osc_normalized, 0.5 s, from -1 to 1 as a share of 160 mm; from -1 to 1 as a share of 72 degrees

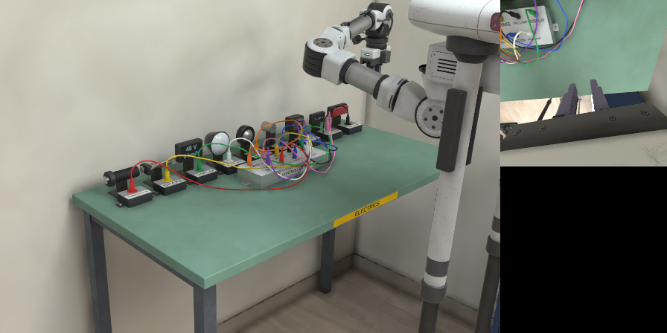R 661 -296 268, 0 0 -100, 14 -99 0, 26. Base. Camera -478 1283 732, 68 -63 -37, -67 -74 1

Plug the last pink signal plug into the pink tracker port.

done
